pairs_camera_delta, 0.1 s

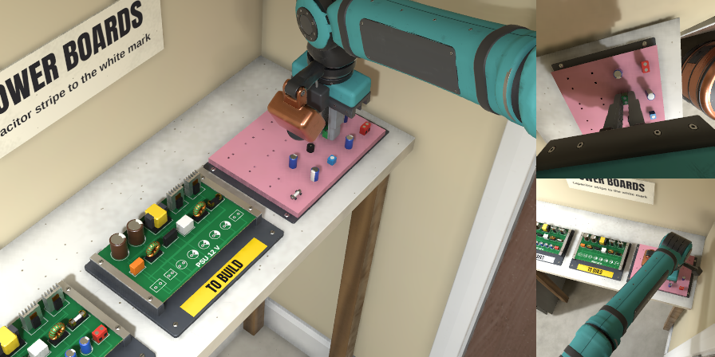R 93 -78 1250, 2 64 77, 77 47 -42, 11. Camera 873, 3 -68 -73

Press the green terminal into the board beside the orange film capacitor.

position x=+0 y=+0 z=+0 grip=-11
